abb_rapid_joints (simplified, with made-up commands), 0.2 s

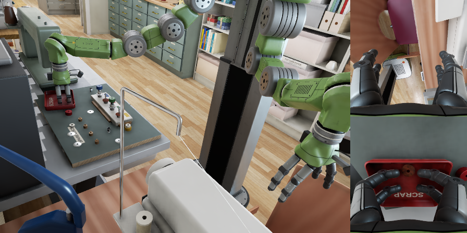R joints 23 40 11 42 142 114 43, 608 -418 26, 0 0 -100, 24 97 0, 33, tips 19 -24 131, 18 24 131, -18 24 131, -18 -24 130. L joints 53 -17 93 40 113 156 -136, 333 526 181, 0 0 -100, 96 -28 0, 126, tips 18 74 147, 18 -74 147, -18 -74 147, -18 74 147. Torso joints 674. Base. Camera 904 659 625, -58 -63 -52, -78 61 12
T_ROB_R: MoveAbsJ [22.8,40.2,11.4,42.2,142.3,114.4,43.4], v10, fine, tool0;
T_ROB_R: g_MoveTo 32.5;
T_ROB_R: Set_thumb [18.8,-24.0,130.7];
T_ROB_R: Set_index [18.4,24.5,130.7];
T_ROB_R: Set_middle [-18.4,23.6,130.6];
T_ROB_R: Set_ring [-18.4,-23.7,130.4];
T_ROB_L: MoveAbsJ [52.8,-17.1,92.7,40.4,112.8,156.4,-136.0], v10, fine, tool0;
T_ROB_L: g_MoveTo 126.1;
T_ROB_L: Set_thumb [18.4,74.0,146.6];
T_ROB_L: Set_index [18.4,-74.1,146.5];
T_ROB_L: Set_middle [-18.4,-74.1,146.5];
T_ROB_L: Set_ring [-18.4,74.1,146.5];
Set_torso [673.5];
Set_base [0.0,0.0,0.0];

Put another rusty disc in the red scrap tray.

T_ROB_R: MoveAbsJ [22.6,39.0,13.2,43.2,140.9,117.0,41.4], v50, fine, tool0;
T_ROB_R: g_MoveTo 32.6;
T_ROB_R: Set_index [18.4,24.6,130.6];
T_ROB_R: Set_middle [-18.4,23.9,130.7];
T_ROB_R: Set_ring [-18.4,-24.0,130.5];
Set_base [0.2,0.0,0.0];
